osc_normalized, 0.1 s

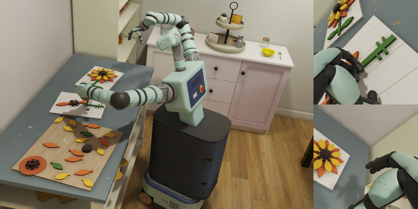R 516 -111 300, 0 0 -100, 100 0 0, 81, tips 13 -10 103, 18 89 104, 3 90 105. L 506 383 30, -3 6 -100, -52 85 7, 25, tips 13 -14 90, 13 -65 91, 5 -37 62. Base. Camera -541 1630 1173, 36 -75 -56, -86 -49 10

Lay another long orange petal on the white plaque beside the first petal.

[0.000, 0.000, 0.000, 0.000, 0.000, 0.000, -1.00, 0.000, 0.000, 0.000, 0.000, 0.000, 0.000, 0.000, 0.000, 0.000, -0.110, 0.083, 0.001, -0.027, -0.008, -0.095, 0.38, 0.000, 0.000, 0.000, 0.000, 0.000, 0.000, 0.000, 0.000, 0.000, 0.000, 0.000, 0.000]
